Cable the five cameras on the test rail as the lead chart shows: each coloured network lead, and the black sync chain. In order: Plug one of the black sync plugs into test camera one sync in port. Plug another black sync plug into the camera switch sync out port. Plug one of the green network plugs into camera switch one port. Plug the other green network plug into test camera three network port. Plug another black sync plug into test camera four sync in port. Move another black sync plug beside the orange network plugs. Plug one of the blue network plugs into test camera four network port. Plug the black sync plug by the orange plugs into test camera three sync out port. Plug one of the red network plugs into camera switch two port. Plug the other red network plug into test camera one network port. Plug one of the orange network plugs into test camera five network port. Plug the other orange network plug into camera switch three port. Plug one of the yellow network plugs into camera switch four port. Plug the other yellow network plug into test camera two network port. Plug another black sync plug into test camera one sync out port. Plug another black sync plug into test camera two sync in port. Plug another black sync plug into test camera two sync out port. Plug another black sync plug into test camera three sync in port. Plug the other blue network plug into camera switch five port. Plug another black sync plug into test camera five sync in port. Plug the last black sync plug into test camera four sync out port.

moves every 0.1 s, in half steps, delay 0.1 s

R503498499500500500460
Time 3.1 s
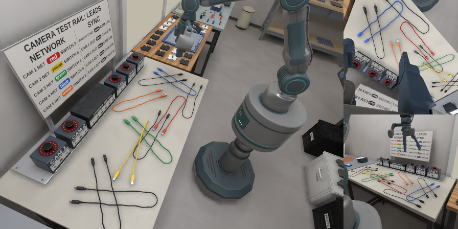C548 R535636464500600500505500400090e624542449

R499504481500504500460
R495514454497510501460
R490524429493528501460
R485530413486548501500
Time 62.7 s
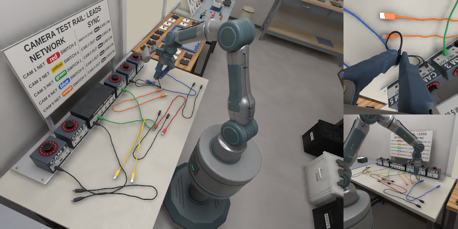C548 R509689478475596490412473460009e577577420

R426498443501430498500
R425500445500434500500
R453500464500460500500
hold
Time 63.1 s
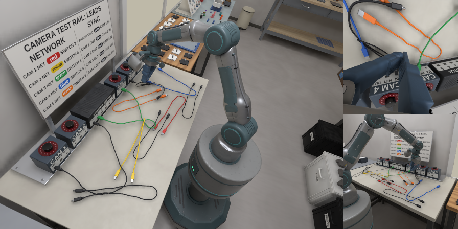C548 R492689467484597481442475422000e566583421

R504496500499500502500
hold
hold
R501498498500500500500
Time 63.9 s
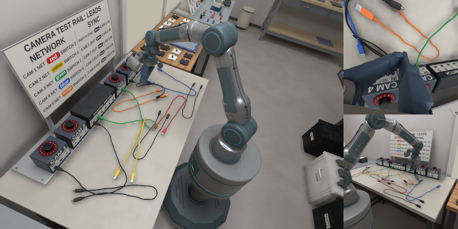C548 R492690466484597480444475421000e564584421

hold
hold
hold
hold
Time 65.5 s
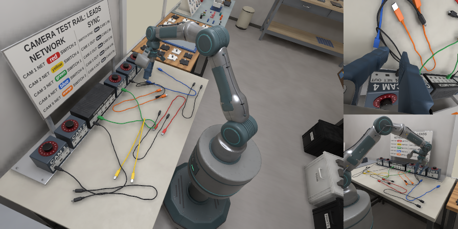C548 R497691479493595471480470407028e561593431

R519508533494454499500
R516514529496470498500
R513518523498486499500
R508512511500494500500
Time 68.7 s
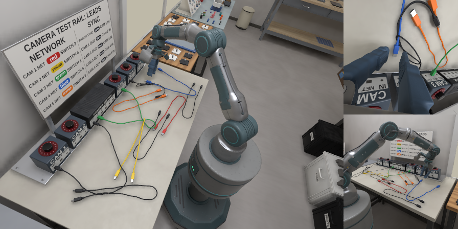C548 R501696492487594469464466413028e562600441

R502528488500496500500
R502542483500496500500
R502544483500496500500
R504532488
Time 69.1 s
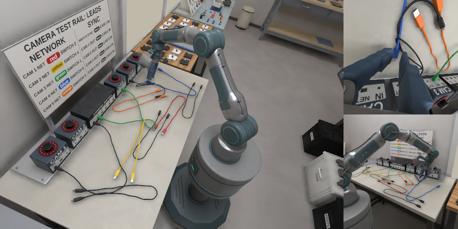C548 R501703490488594468466466412019e561601442

R503514495
hold
hold
R501498498
R502502496
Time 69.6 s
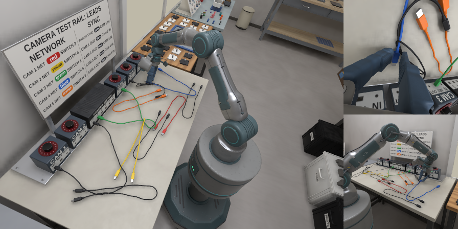C548 R501706489488594468467466412019e561602442

R500506496
R500508496
R502510496
R502508496
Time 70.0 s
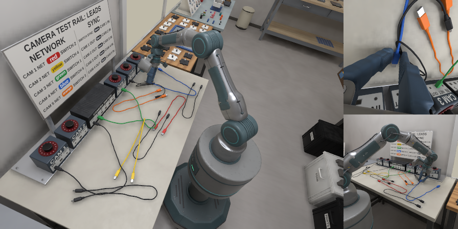C548 R501708488488594468467466412019e560603442

R502504496
R502502496
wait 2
R504504497
R504506497
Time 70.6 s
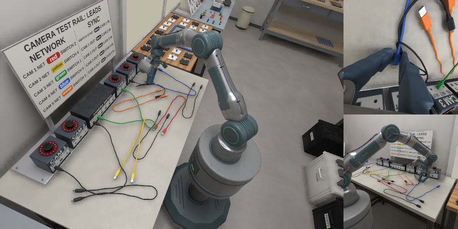C548 R501709488488594468467466412019e560603442

hold
hold
R504506497500500500481
hold
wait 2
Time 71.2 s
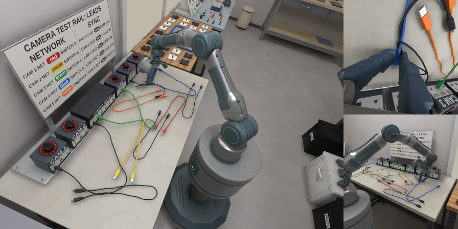C548 R501709488488594468467466412013e560604443

hold
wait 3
R501492503
R495482509
R490484519
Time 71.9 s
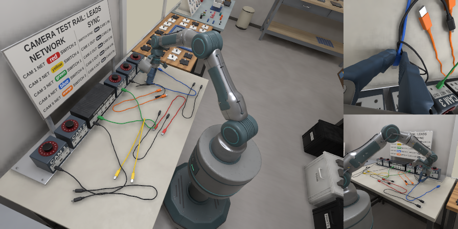C548 R501709489488594468466466412012e560604443

R487492525
R490500519
R495506509
R499506502
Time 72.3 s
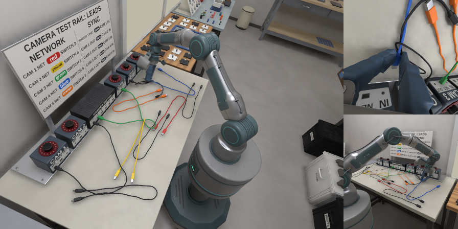C548 R498708493488594468466466412012e558608445

R500504500500500500510
R501502498500500500506
hold
hold
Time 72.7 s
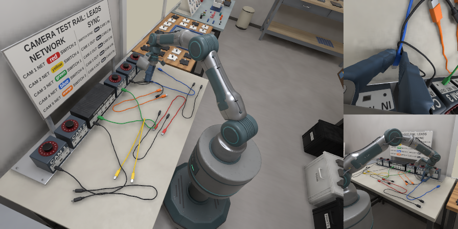C548 R498709494488594468466466412019e558609446

hold
R502498496
R503496495
hold
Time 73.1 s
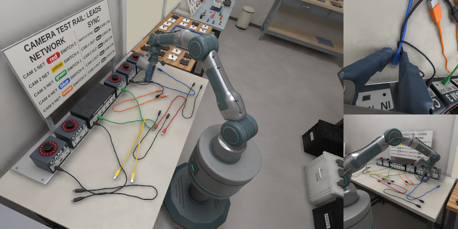C548 R497709494488594468466466412019e558609446

R504496497
R504500500
R504502502500500500481
hold
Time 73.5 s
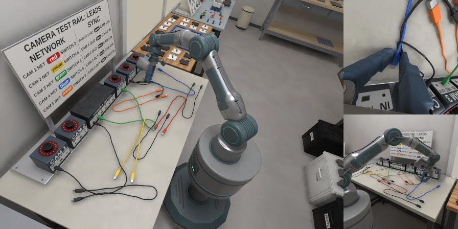C548 R498709494488594468466466412019e558608445

hold
hold
hold
hold
R503482499
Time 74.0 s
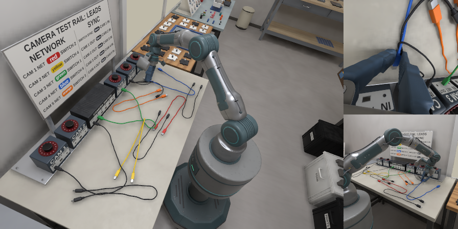C548 R498709494488594468466466412013e558609446

R502460501
R502432496501498503500
R496418486
R478422459498498504500
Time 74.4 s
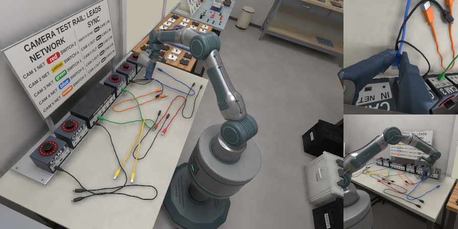C548 R498702494488594468467466412013e559605444

R458442433496498507500
R450488433
R449532451497498505500
R460554477
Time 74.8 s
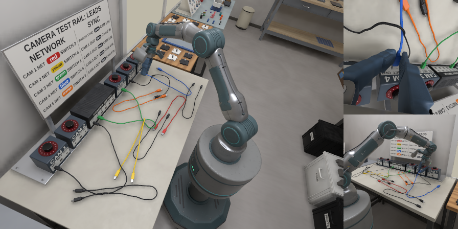C548 R490691483485593467469464412013e559599437

R475544496
R489522499
hold
hold
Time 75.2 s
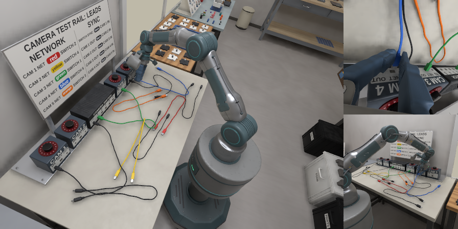C548 R483701480484592465470462412013e554604438

R503496499
hold
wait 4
R501498498
R497498501500502500500
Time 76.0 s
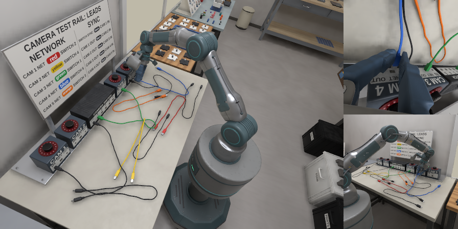C548 R483701480484593466470462412013e554604438

R495498502
R492496503
R492496503502500501500
R492496503
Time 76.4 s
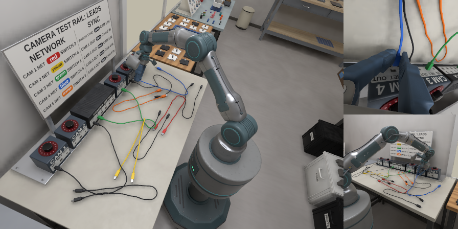C548 R482701481483593466470462413013e553605438

R493496501
R492498503
R489498503
R484498505
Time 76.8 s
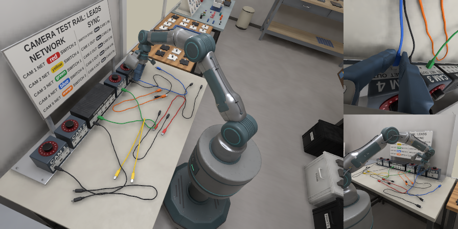C548 R481701481484593466470463412013e552607439

R481498506
R501500498502500501500
hold
R501500498
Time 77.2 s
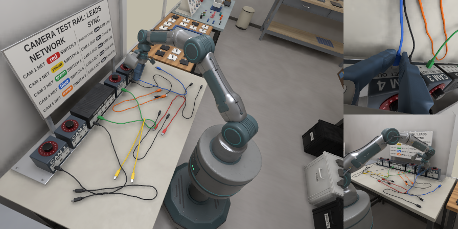C548 R481700482485593466470463412012e552608439

hold
hold
hold
hold
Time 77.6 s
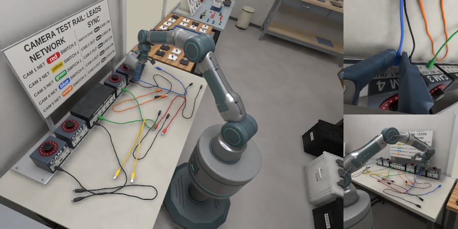C548 R481700482485593466470463412012e552607439

hold
R498500499499502502500
R496500500497502505500
R493498501495500506500
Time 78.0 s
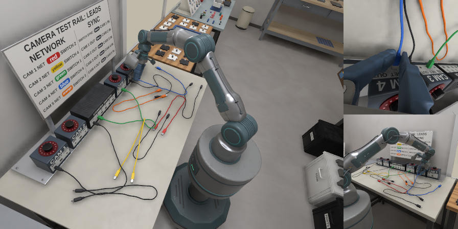C548 R481700481484592466470462413012e552607439

R493498501494500503500
R491498500495502502500
R494498499499500497500
R497498501505500494500
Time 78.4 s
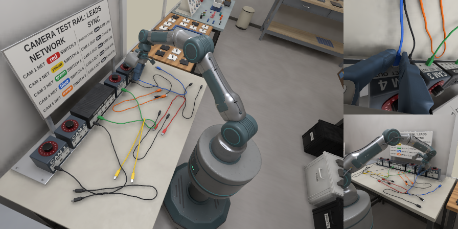C548 R480700482482591461470458415012e552609441

R496500500513500493500
R495500502514500496500
R492502503512500499500
R492502503509500505500
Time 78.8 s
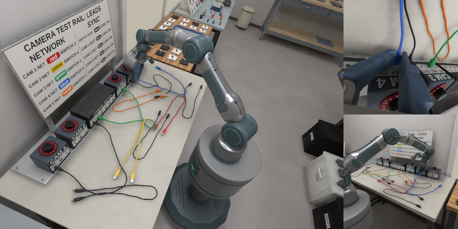C548 R479700482487594468468466412012e550608439

R490502502503500508500
R489500503498500508500
R489500503495500504500
R490500502495502502500
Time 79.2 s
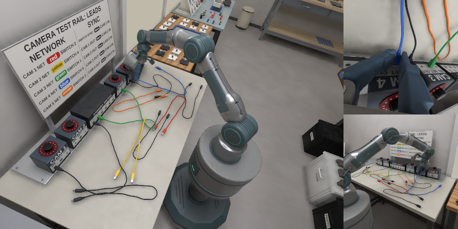C548 R479700482484593468470464412012e551607438

hold
hold
R496500500502500501500
hold
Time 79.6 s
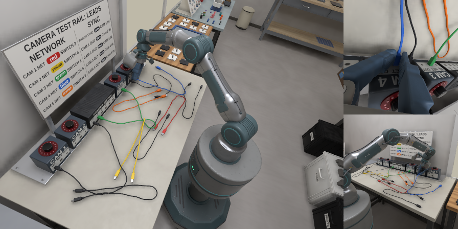C548 R478700482483593466469463412012e551609440

hold
hold
hold
hold
